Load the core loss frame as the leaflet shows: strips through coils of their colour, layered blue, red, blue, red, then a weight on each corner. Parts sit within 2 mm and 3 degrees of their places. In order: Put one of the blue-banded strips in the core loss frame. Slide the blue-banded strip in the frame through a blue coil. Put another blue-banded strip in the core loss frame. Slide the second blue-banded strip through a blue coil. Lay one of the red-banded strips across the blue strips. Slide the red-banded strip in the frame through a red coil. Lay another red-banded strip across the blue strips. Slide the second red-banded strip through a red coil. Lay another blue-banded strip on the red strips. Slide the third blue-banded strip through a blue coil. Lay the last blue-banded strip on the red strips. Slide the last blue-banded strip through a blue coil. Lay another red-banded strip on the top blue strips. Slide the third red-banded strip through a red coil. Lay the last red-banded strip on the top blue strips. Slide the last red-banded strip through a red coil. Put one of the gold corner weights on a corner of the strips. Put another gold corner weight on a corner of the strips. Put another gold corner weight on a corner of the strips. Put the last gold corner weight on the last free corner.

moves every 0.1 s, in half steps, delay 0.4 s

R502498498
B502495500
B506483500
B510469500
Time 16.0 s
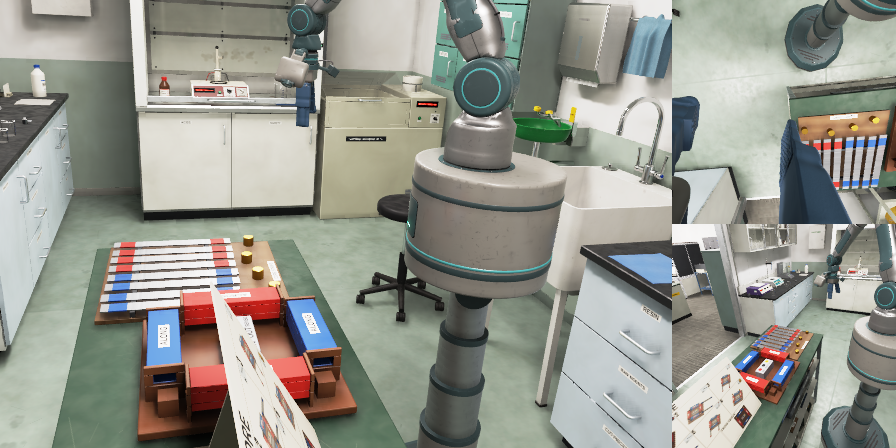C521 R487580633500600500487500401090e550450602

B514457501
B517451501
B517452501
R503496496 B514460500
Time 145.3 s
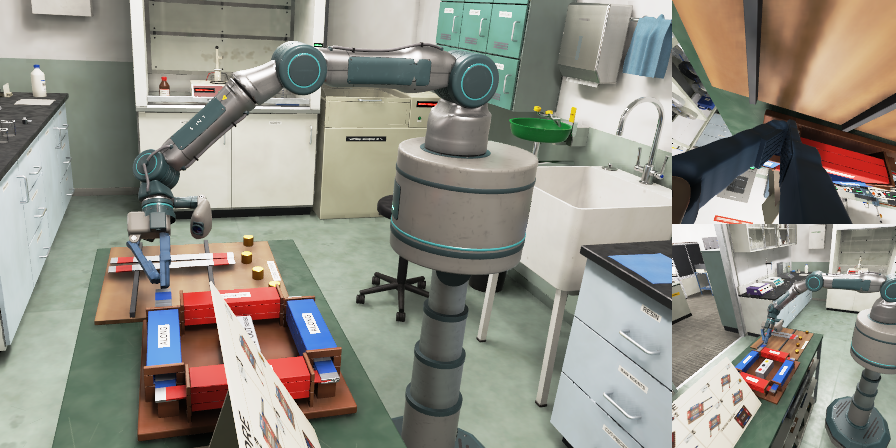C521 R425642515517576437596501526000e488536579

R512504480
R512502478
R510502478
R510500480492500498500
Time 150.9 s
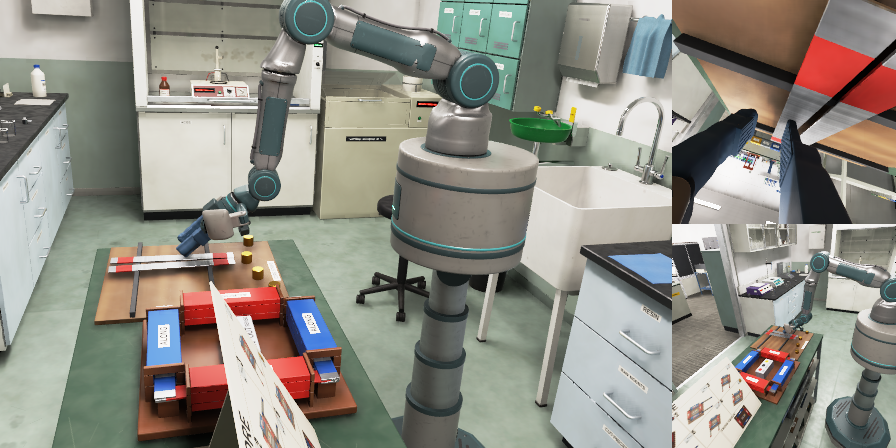C521 R420648574426566487524507403034e490512588

R505488498498496499500
R510486483494492499500
R513488473492490498500
R511494474493490496500
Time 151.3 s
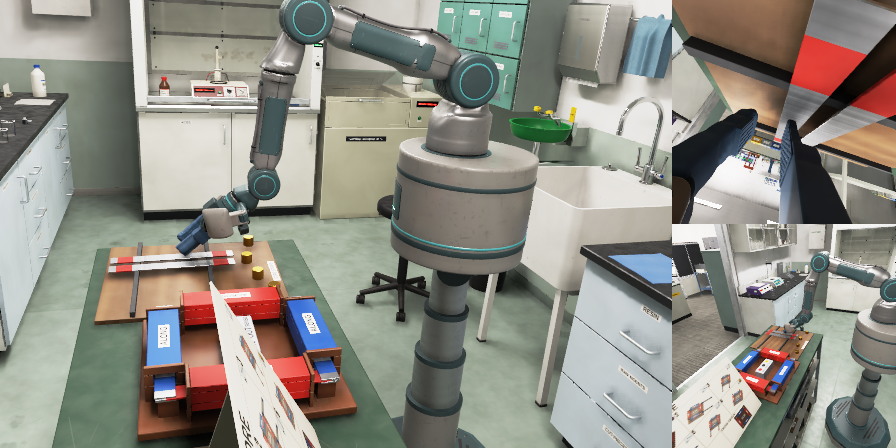C521 R419648577426566486524507403034e489512590

R507496484495494498500
hold
hold
R502496501
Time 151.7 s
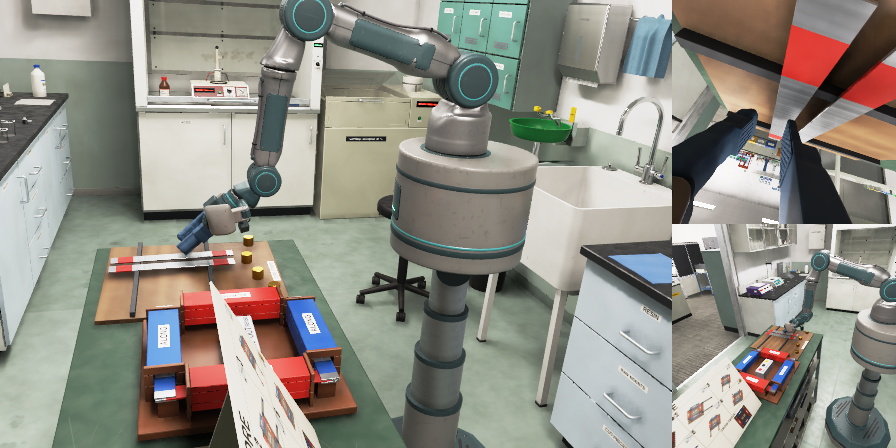C521 R420646574428567482528504404034e490510590

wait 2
R502502501
R503506499498502499500
R502510501
R501510504
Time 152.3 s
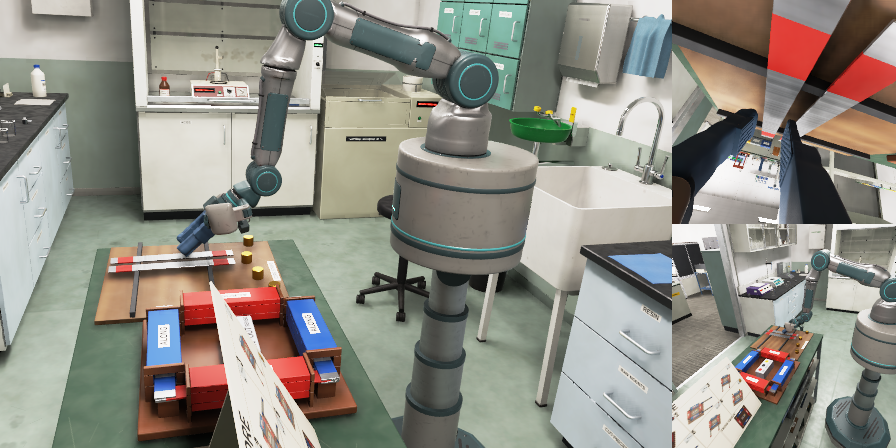C521 R421646571429567477531501405034e490510590

R500510506
R501510504
R503510503
R504510501
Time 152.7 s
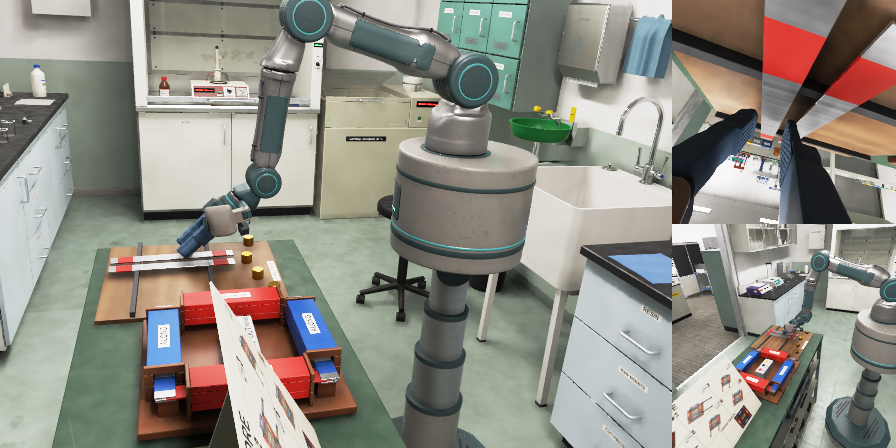C521 R421647571429567477531500405034e489512590

hold
hold
hold
R501498503500502500466
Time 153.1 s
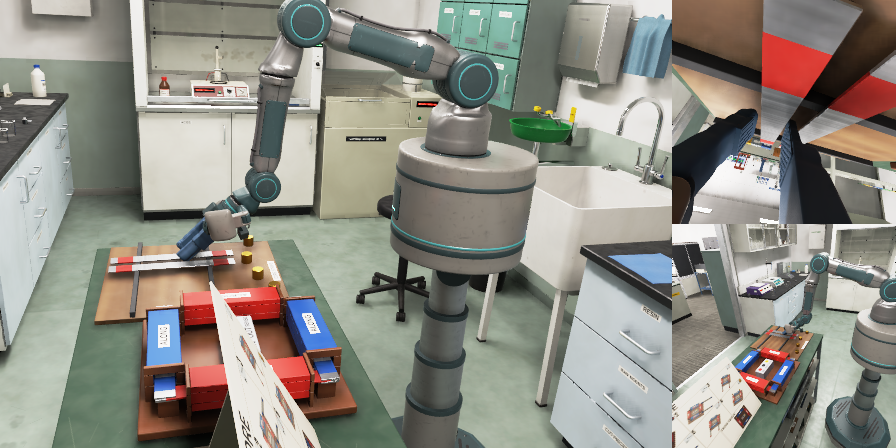C521 R421650571429567477531500405034e488514590

hold
hold
hold
R504492501
R504482501
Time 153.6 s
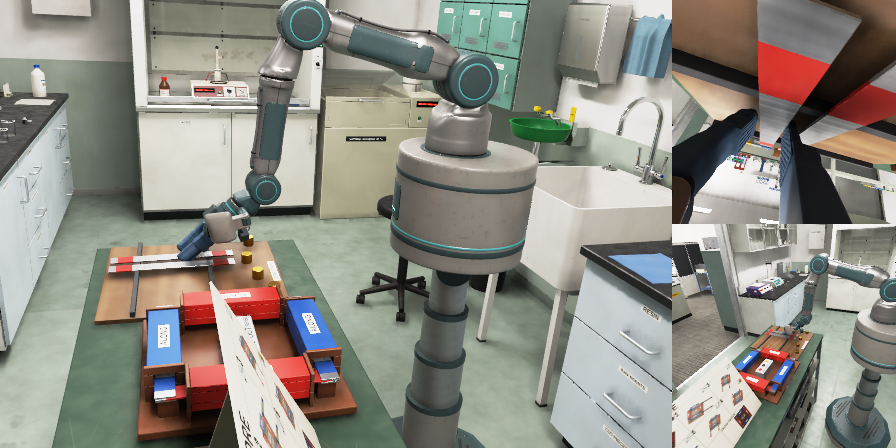C521 R421651571429567478530500405034e488515590

R501468502499500502500
R501458502
R501456502
R502466501
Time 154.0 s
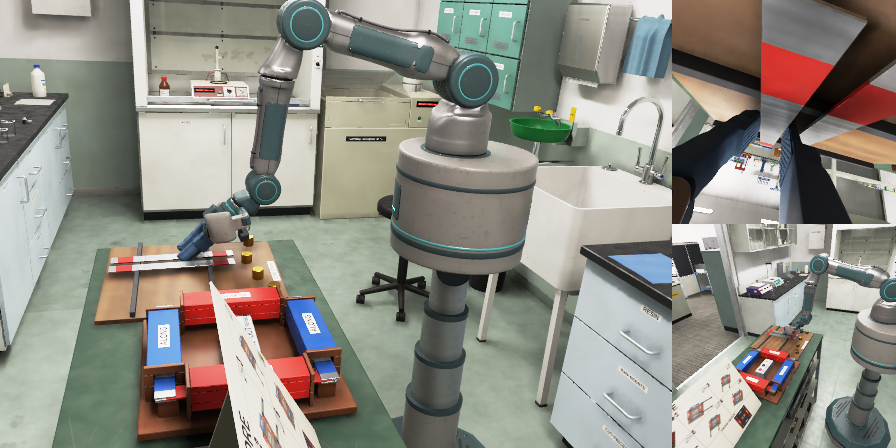C521 R421651572429567478530500405029e488515590

R502478501
hold
hold
hold
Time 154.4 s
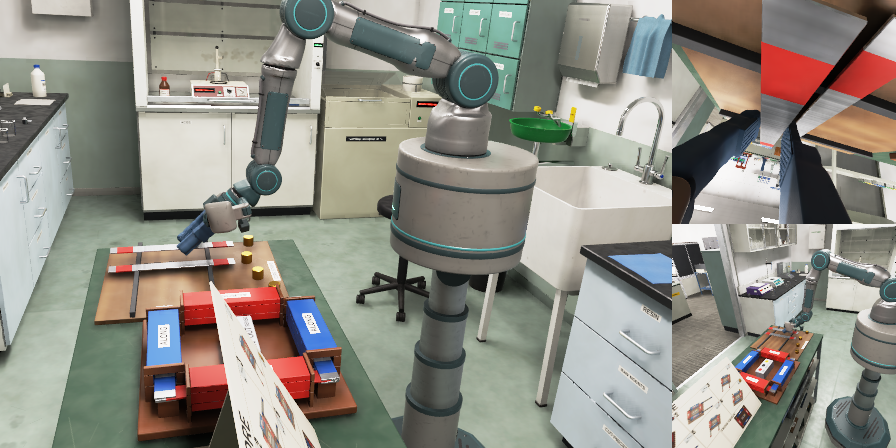C521 R421644572429567478530500405029e490509591

R523494492
R548490481
R572488467
R587488459
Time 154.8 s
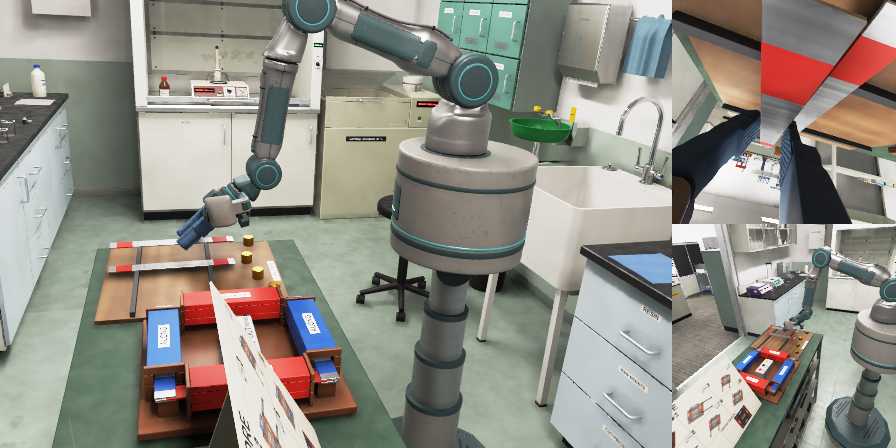C521 R421642571429567478530500405029e491506591

R594488457
R596488458
R596488458500502500500
R597486456
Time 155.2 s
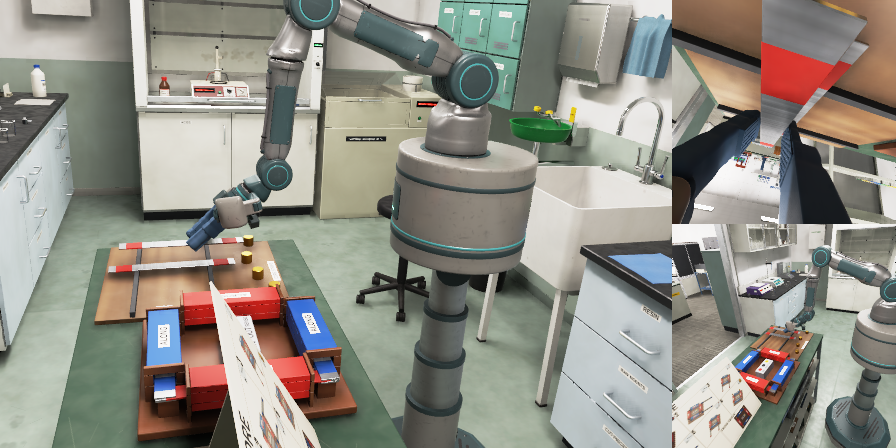C521 R430641567429567478530500404029e493504586

R597486456
R597488456
R597488456
R597488456
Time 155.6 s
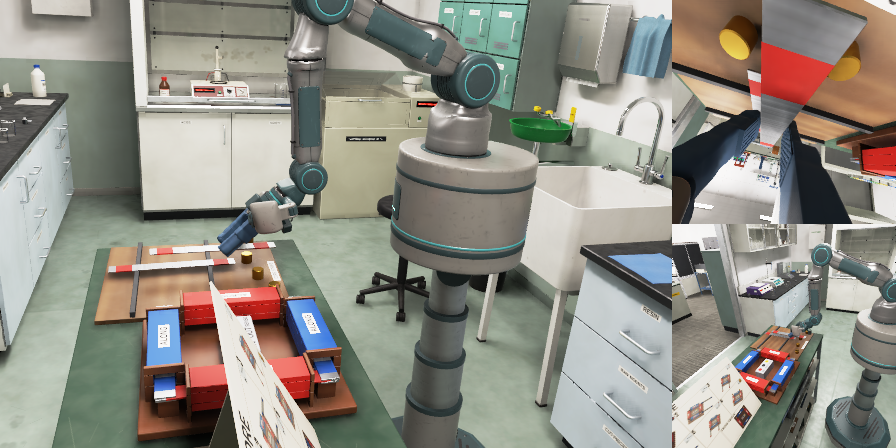C521 R450639558429567478529500404029e499501573

R596488458500502500500
R596488457
R596488455
R596488457
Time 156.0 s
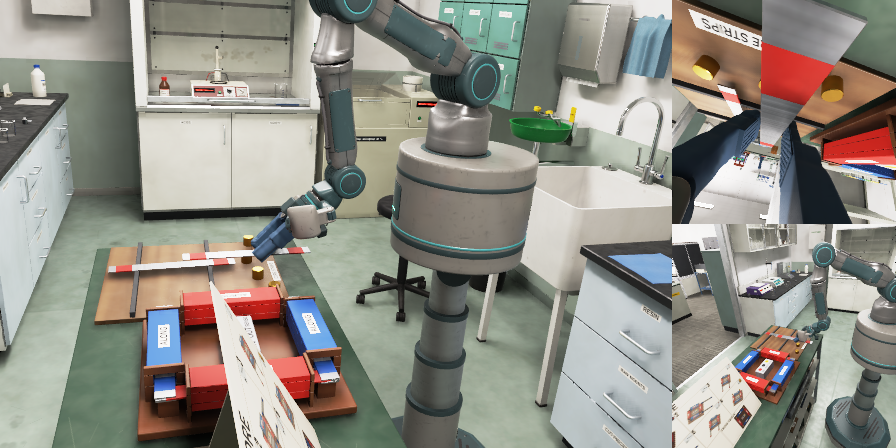C521 R470637548429567479529500404029e510499556

R596488457
R596488457
R598492457
R595496456499502502500
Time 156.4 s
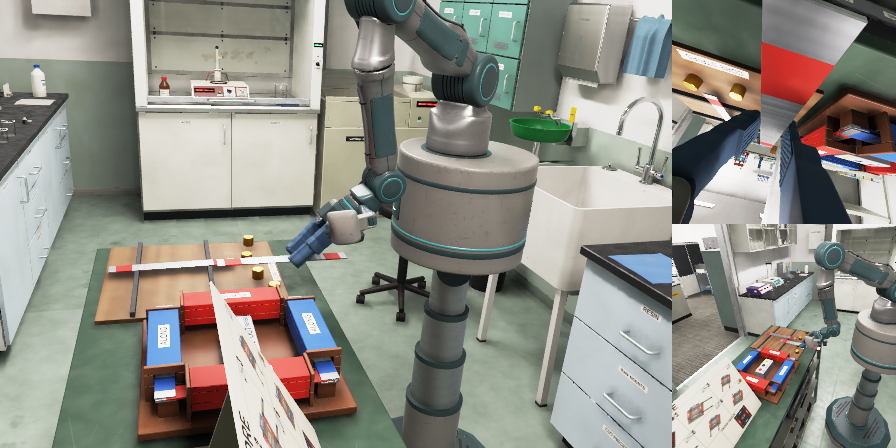C521 R488635539429567480527500404029e528498539

R591502457
R586508459500500500500
R569522469
R546534477
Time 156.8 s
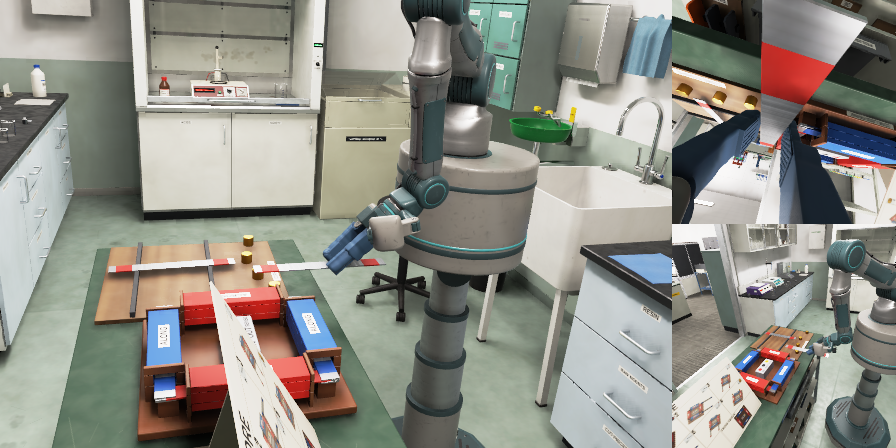C521 R511633528429567480527500404029e552496526

R510532486
R484522491
R474510495
R478502496
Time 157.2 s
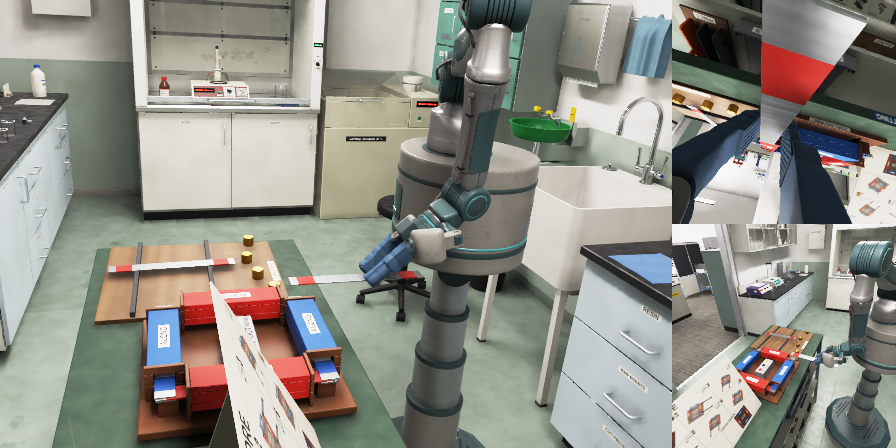C521 R529636519428567480526500403029e575499519

hold
R498496501
hold
hold
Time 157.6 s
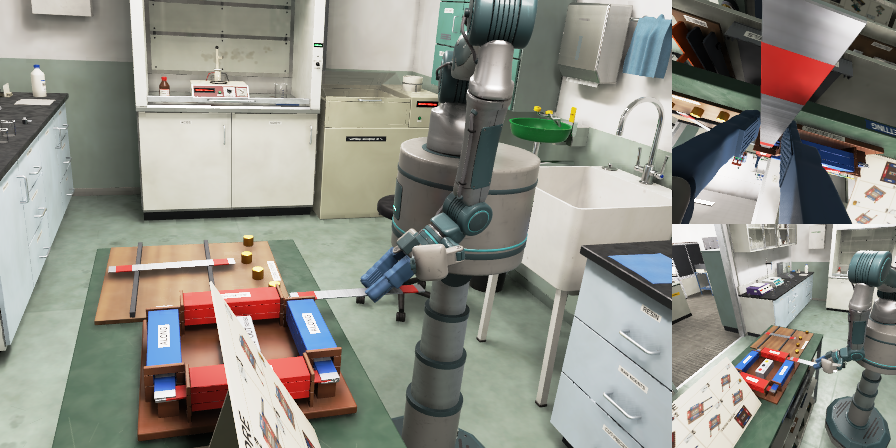C521 R528641517428567480527500404029e573504517

R496498499
R490500497
R488500499
R490498499
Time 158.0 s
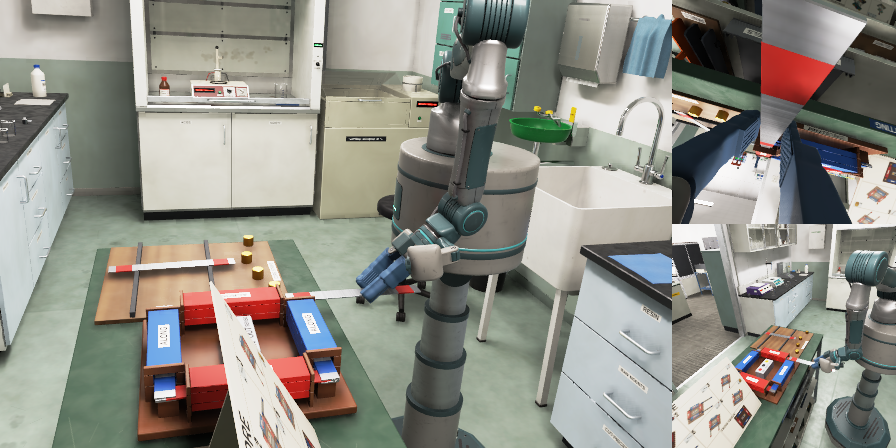C521 R526641516428567480527500404029e572504517

R496496501
hold
hold
R499496502
